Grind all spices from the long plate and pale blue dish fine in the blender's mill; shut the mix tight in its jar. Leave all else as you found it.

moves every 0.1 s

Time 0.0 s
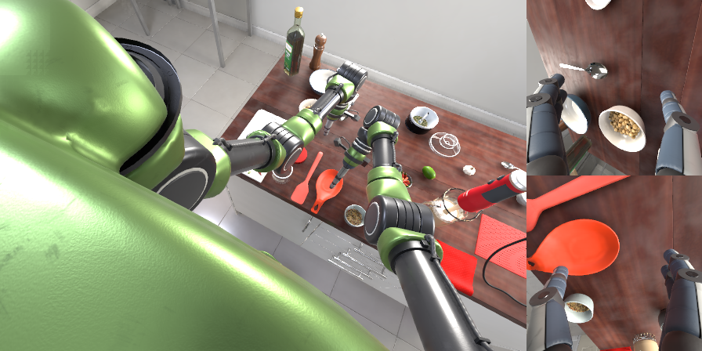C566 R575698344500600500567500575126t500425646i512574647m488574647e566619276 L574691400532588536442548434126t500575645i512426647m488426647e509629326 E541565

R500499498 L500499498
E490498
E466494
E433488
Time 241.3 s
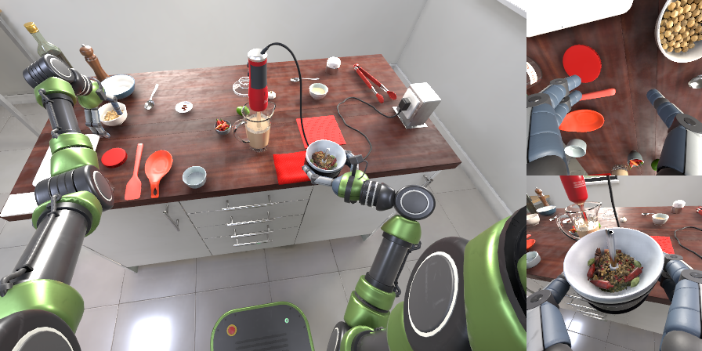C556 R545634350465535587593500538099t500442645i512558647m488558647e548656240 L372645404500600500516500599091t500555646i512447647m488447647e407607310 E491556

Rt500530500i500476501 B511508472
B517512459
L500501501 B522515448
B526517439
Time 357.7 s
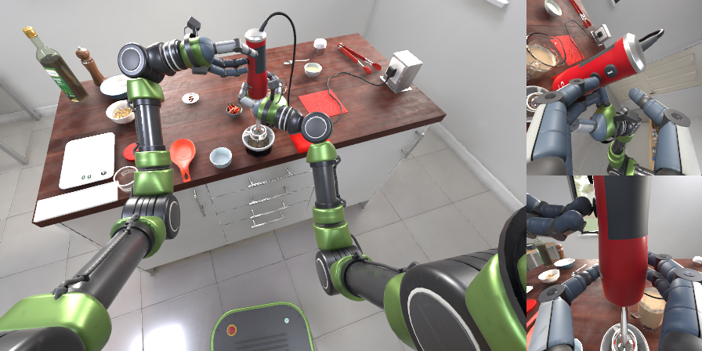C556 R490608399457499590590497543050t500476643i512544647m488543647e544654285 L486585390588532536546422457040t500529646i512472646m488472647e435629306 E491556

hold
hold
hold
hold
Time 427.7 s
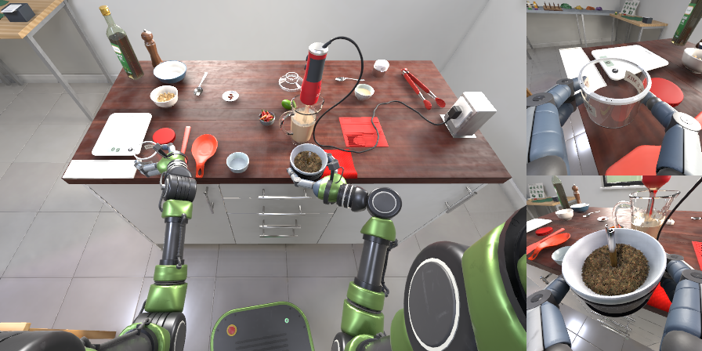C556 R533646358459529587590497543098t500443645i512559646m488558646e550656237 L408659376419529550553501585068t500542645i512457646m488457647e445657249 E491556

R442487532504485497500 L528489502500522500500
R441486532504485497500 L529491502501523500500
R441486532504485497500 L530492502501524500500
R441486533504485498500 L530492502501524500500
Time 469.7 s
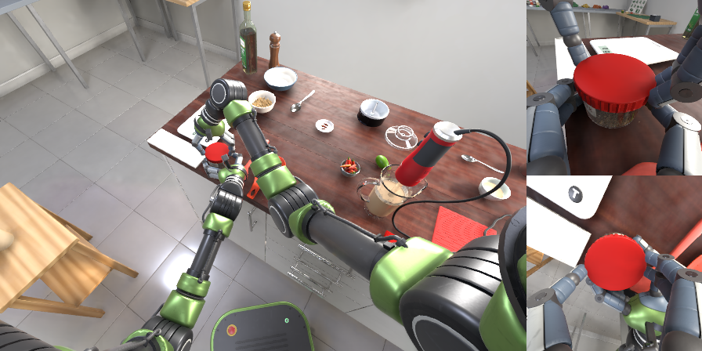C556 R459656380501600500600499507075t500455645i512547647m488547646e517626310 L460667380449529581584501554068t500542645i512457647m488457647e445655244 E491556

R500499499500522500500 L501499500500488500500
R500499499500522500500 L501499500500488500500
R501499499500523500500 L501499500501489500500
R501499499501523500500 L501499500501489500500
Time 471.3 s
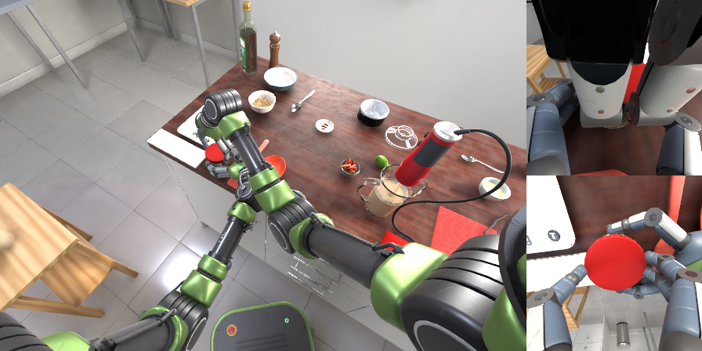C556 R459656381500600500583500445075t500455645i512547647m488547646e517632303 L460667380425529560563501578068t500542645i512457647m488457647e452653255 E491556

Rt500499500i500501500m500501500
Rt500498500i500502500m500502500
Rt500498500i500503500m500503500
Rt500497500i500504500m500504500
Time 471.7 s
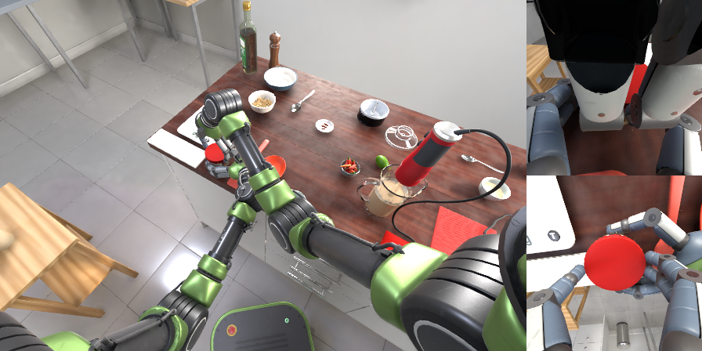C556 R459656381500600500583499445081t500451645i512549647m488549647e517632303 L460667380425529560563501578068t500542645i512457647m488457647e452653255 E491556

Rt500494500i500505500m500505500
Rt500494500i500503500m500503500
Rt500497500
hold
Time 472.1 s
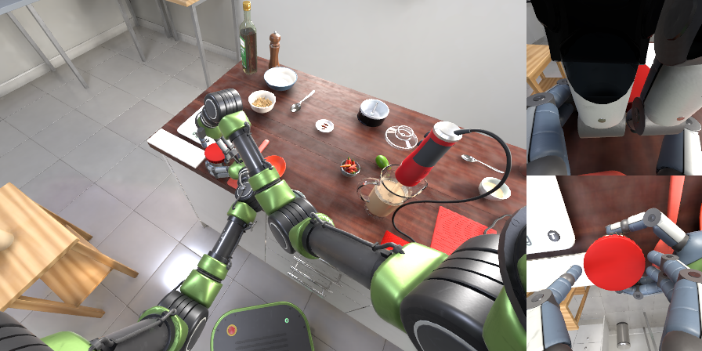C556 R459656381500600500583499445089t500446645i512552647m488552647e517632303 L459667380425529560563501578068t500542645i512457647m488457647e452653255 E491556

R500499499
R500498499500495500500 L500499499500502500500
R500496499500488500500 L500499499500506500500
R500496499500482500500 L500499498500509500500
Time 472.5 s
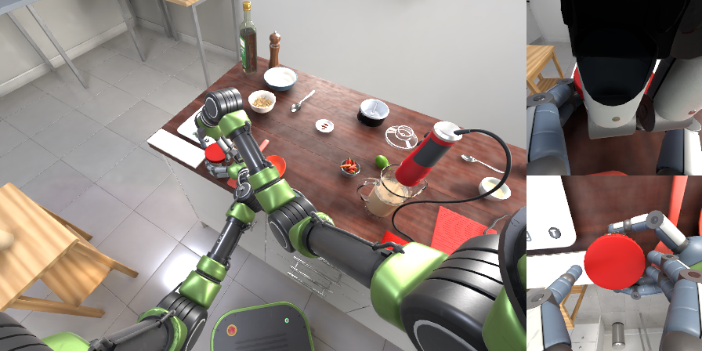C556 R459656381500600500587499451089t500446645i512552647m488552647e517632304 L460667381427529562565501576068t500542645i512457647m488457647e452653255 E491556

R500497499500479500500 L499499498500511500500
R500498498500478500500 L499499498500511500500
R500498499500478500500 L500499498501511500500
R501499499500478501500 L500499498500511500500
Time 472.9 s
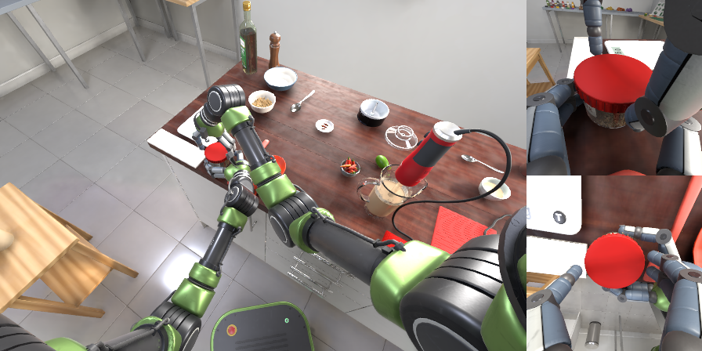C556 R459655381501600500596499473089t500446645i512552647m488552647e517630306 L459667381436529571574501567068t500542645i512457647m488457647e449654250 E491556

R501499499500478501500 L500499498501511500500
R501499498500478501500 L500499498500511500500
R500499498500478500500 L499499498500511500500
R500499499500477500500 L500499498500511500500
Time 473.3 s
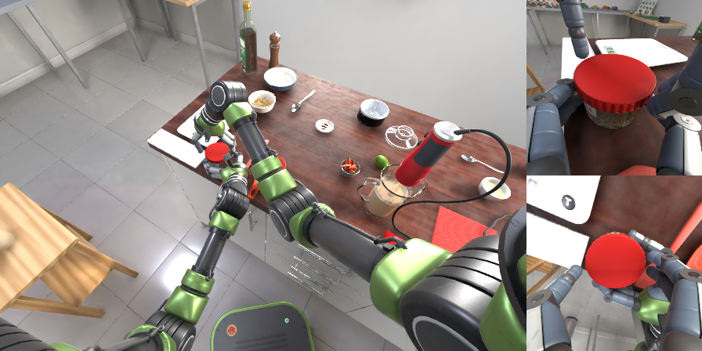C556 R459655380500600500600500498089t500446645i512552647m488552647e518628309 L460667380445529578582501557068t500542645i512457647m488457647e446655246 E491556

R500501499500477500500 L499499498500511500500
R501502499500478500500 L499499498500511500500
R501502499500479500500 L499499498501511500500
R501501498500484500500 L500499499501508500500
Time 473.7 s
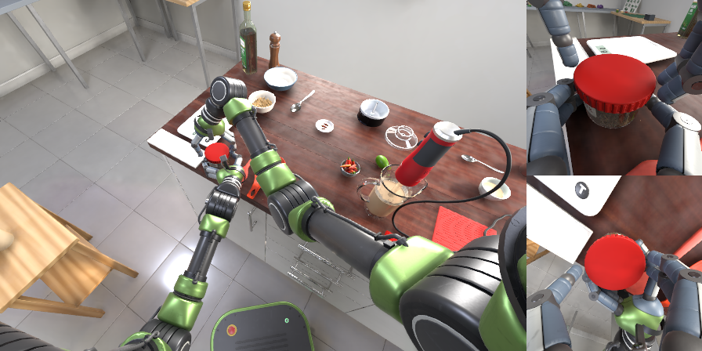C556 R459656380501600500597499522089t500446645i512552647m488552647e517625312 L459667380455529584588501547068t500542645i512457647m488457647e445655242 E491556

L501499499501505500500
hold
hold
hold
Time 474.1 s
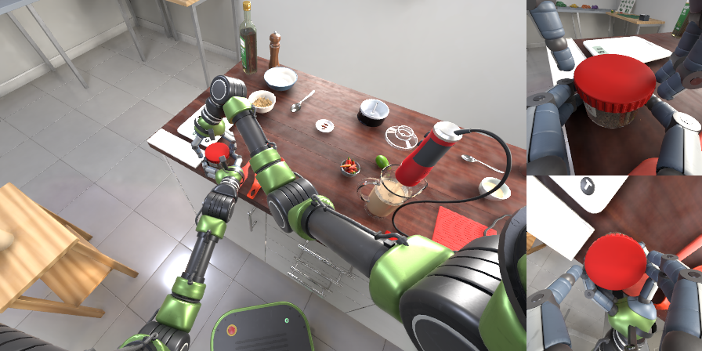C556 R459656380501600500596499528089t500446645i512552647m488552647e517624312 L460667380457529586590500544068t500542645i512457647m488457647e444655241 E491556

R500499499
Rt500503500i500498500m500497500
Rt500506500i500495500m500495500
Rm500495500
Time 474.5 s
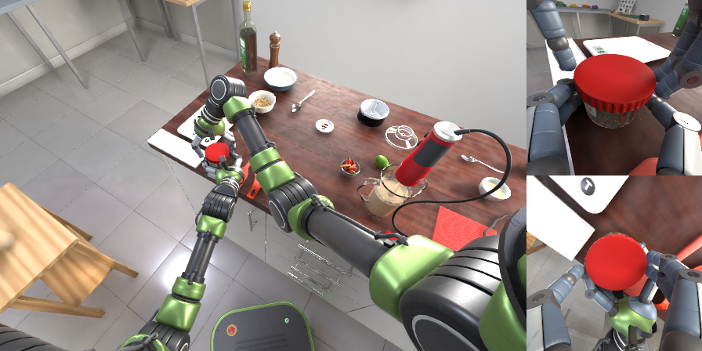C556 R459656380501600500596499528085t500448645i512551647m488550647e517624312 L460667380457529586590500544068t500542645i512457647m488457647e444655241 E491556

Rt500506500i500495500m500495500
Rt500506500i500499500m500499500
Rt500506500i500501500
Rt500508500i500494500m500494500
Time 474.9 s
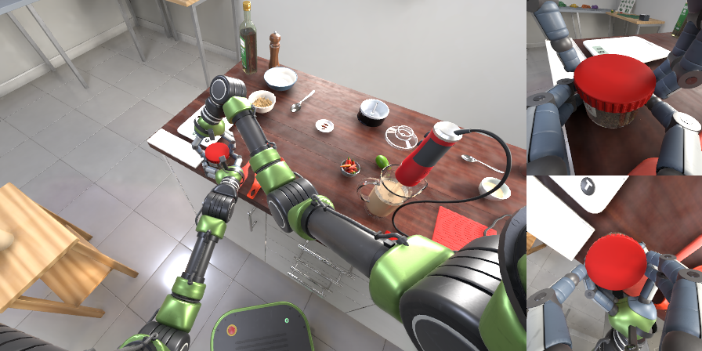C556 R459656380501600500596499528078t500454645i512550647m488549646e517624312 L460667380457529586590500544068t500542645i512457647m488457647e444655241 E491556

Rt500517499i500484500m500485500
Rt500526496i500476498m500476498
R501499499500505500500t500527495i500476498m500476498 L500499499499497500500
R501499499500512500500t500528494i500476497m500476497 L501499499500494500500
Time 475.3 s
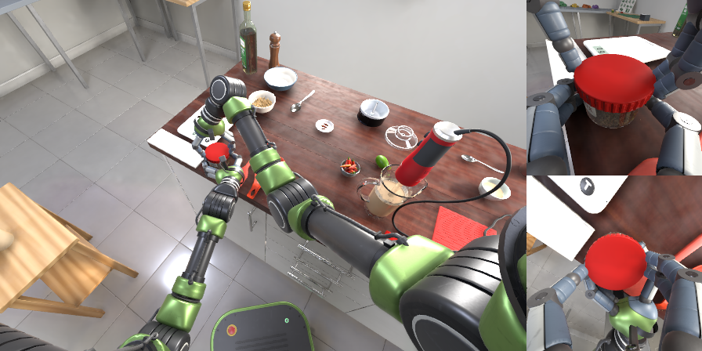C556 R459656380501600500597499525075t500456645i512548647m488547647e517624312 L460667380456529585589501546068t500542645i512457647m488457647e444655241 E491556

R501500499500518500500 L501499499500491500500
R501499500500521500500t500528495 L501499500500489500500
R501499500500522500500 L501499500500489500500
R501499500500522500500 L501499500500488500500
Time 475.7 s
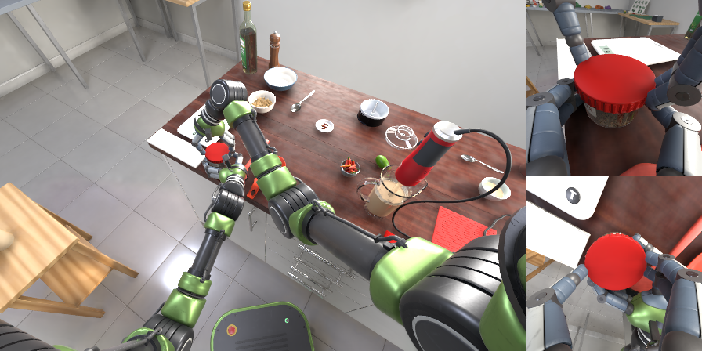C556 R459657380501600499600499503074t500455645i512547647m488547646e517627310 L460667380447529580583501555068t500542645i512457647m488457647e445655244 E491556

R500499499501523500500 L501499500500488500500
R501499499501523500500 L501499500500488500500
R501499499501523500500 L501499499501489500500
R501499499500522500500 L501499499501489500500
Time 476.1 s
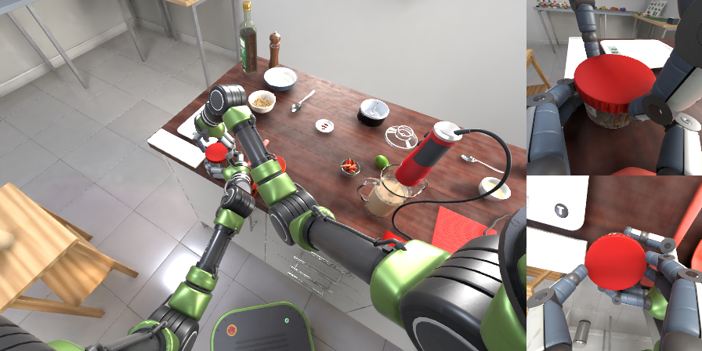C556 R459657380501600500597499478074t500455645i512547647m488547646e518629307 L460667380437529572576501565068t500542645i512457647m488457647e448654248 E491556

R501499499500522500500 L500499500500489500500
R501499500500522500500 L500499500500488500500
R501499500501522500500 L500499500500488500500
R501499499501522500500 L500499500500489500500
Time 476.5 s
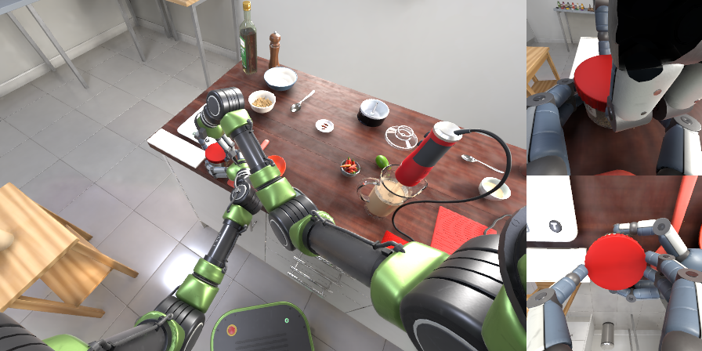C556 R458657381500600500589500455074t500455645i512547647m488547646e518631305 L460667380429529564567501574068t500542645i512457647m488457647e451653253 E491556

R501499499500517500500 L500499500500492500500
R501499499500510500500 L500499499
hold
hold
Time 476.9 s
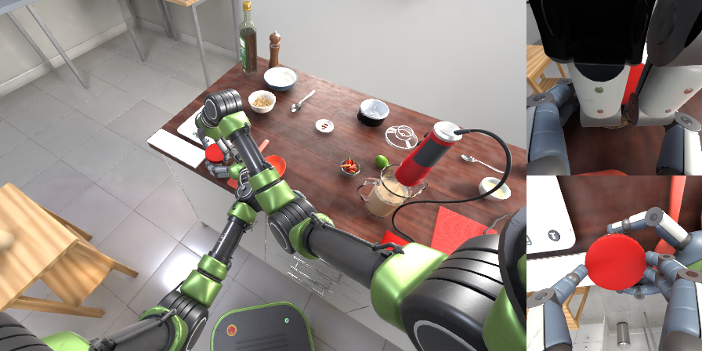C556 R458657381500600500583500445074t500455645i512547646m488547646e517632303 L460667380425529560563501578068t500542645i512457647m488457647e452653255 E491556

hold
hold
Rt500516498i500487499m500487499
Rt500502500i500499500m500499500
